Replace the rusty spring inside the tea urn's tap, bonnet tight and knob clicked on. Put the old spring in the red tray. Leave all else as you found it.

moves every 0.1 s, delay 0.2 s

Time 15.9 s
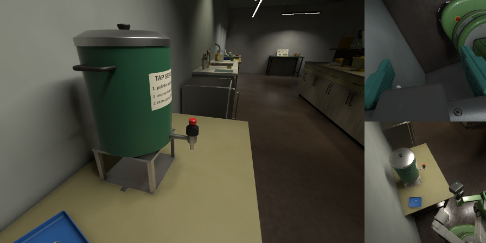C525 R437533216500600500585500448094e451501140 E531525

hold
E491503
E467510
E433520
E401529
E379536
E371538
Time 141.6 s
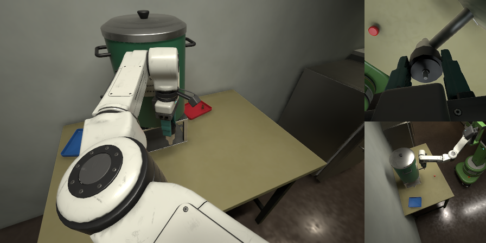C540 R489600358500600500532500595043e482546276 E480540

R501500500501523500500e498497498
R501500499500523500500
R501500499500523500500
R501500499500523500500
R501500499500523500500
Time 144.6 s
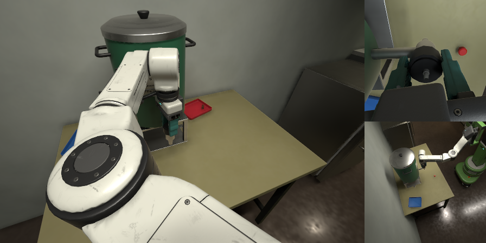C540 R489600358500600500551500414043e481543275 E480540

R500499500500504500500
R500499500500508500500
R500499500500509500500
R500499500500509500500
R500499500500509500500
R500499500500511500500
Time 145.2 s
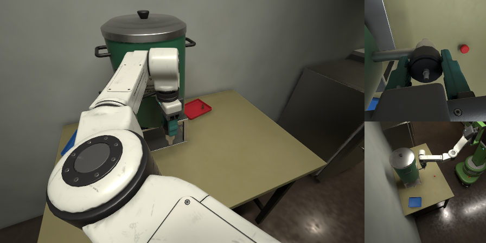C540 R489600358500600500541500409043e481543275 E480540

R500500500500500500500
hold
hold
hold
hold
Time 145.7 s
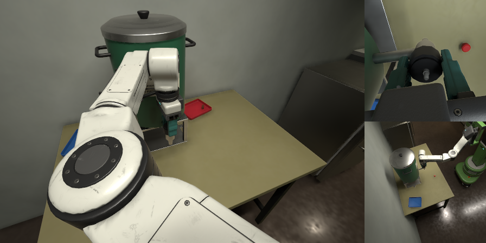C540 R489600358500600500540500409043e481543275 E480540

R500500500500500500513
hold
hold
hold
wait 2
R500496500
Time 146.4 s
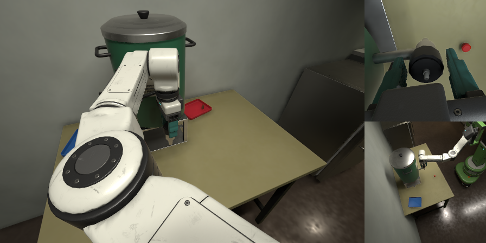C540 R489600358500600500540500409056e481544275 E480540

R500486500
R500476499500498500500
R500470498500494500500
R499470495500490500500
R497477488500487500500e492488490
R493485478500486500500e486490481
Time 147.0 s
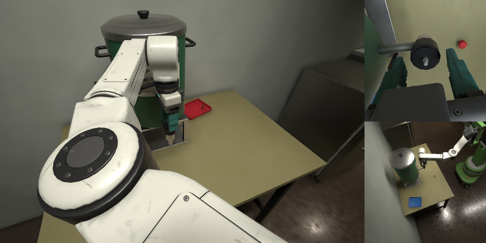C540 R489590357500600500546500411056e480538275 E480540

R490493466500485500500e480501468
R488499458500485500500e480517464
R488504457500485500500
R488511460499486500500
R490523464499486499500e487512464
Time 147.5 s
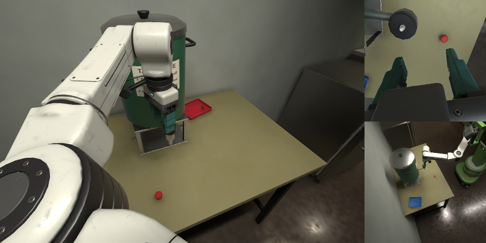C540 R484585341500600501568501427056e471541258 E480540

R492534470500485499500
R493542477500485500500
R496547484499486500500
R498550490499486500500
R498551494500485500500e506528492
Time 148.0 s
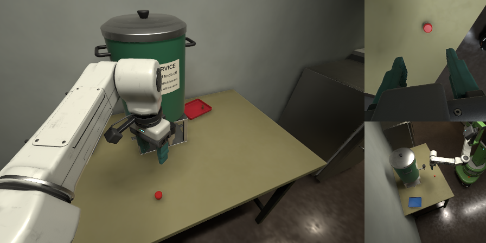C540 R480601325500600500586500449056e467553243 E480540

R499551497500485500500e507526495
R500548499500487500500e509528497
R500542500500491500500e511530498
R500535500500495500500e509522499
R501527500
